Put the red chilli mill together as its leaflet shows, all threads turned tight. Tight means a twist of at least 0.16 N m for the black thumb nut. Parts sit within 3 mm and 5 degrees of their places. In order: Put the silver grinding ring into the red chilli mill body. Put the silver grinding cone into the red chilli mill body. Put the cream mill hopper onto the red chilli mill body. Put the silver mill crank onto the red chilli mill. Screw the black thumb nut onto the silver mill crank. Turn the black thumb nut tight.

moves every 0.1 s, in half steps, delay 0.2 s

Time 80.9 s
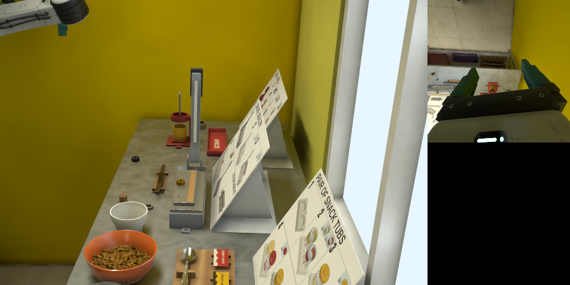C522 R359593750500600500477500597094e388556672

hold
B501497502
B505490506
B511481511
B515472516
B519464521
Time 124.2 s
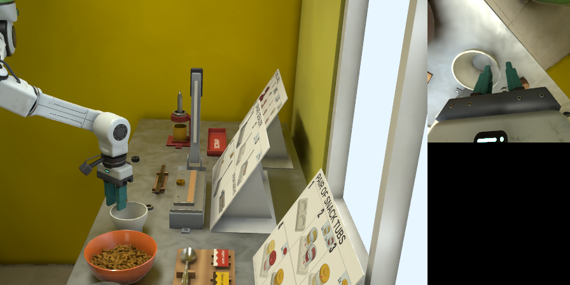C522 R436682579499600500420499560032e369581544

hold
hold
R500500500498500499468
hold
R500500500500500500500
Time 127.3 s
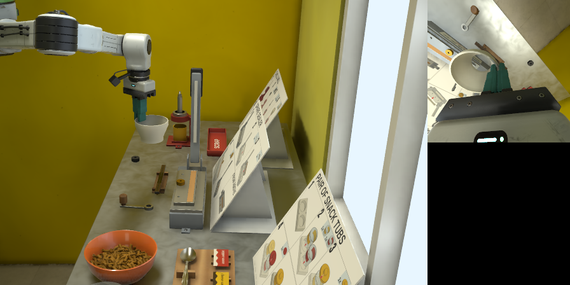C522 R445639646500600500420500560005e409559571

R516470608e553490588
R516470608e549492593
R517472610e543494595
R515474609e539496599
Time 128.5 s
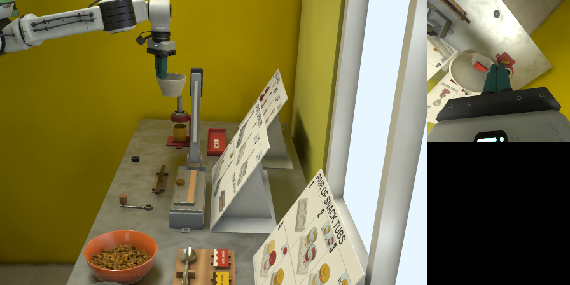C522 R455623716499600500420500560005e433556633

R518510604e480522613
R514526582
R509540556
R506556528
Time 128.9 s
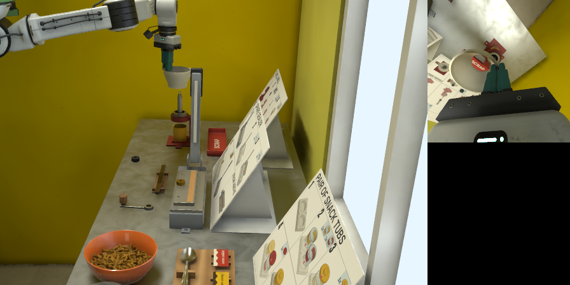C522 R458623739499600500420499560005e430560658

R502570510
R500578500e503540504
R500576500e500534504
R500560500
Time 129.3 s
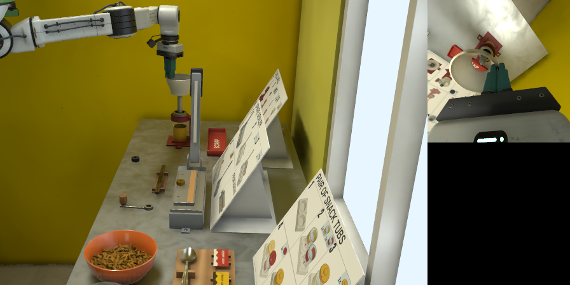C522 R460635747500600500420500560005e428568668

R501544498
R501526498
R500514500
R500504500
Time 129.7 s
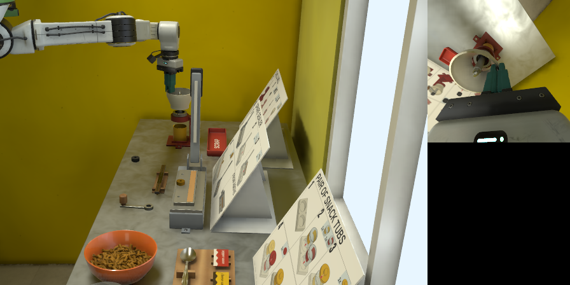C522 R460648747500600500420500559005e428575668

hold
hold
hold
hold
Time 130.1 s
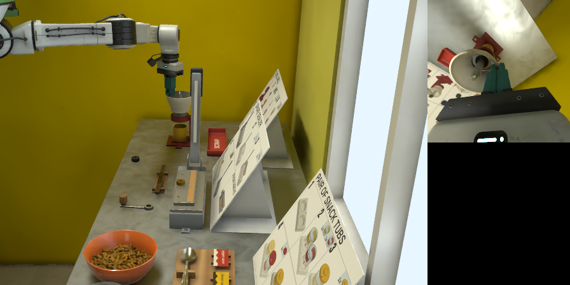C522 R460650747500600500420500560005e428576669

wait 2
R500500500
R498504499
R498506499498500499500
R498506499
R500506500
R500506500
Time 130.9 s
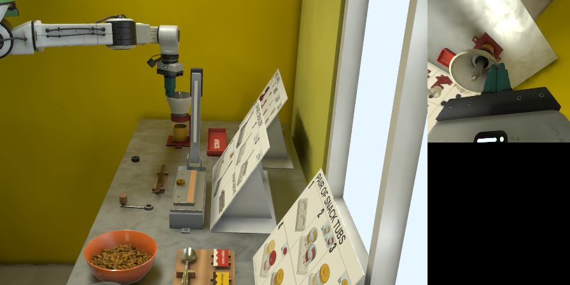C522 R460651747500600500420500560005e428577669

R500506500
R500508500
R500510500
R498510499
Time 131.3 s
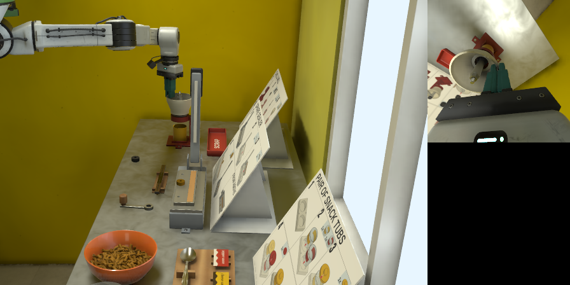C522 R460652747500600499420501560005e427578669

R498506499
R501502498
hold
R500500500
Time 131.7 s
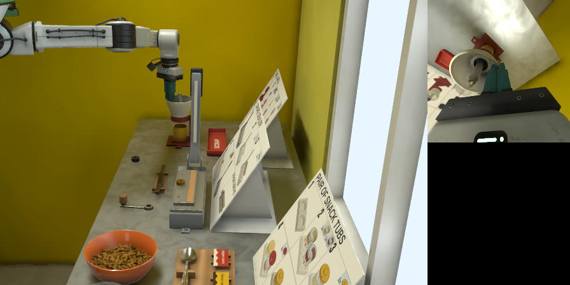C522 R459655747500600499420501560005e427579669

hold
hold
R500500500500500500527
hold
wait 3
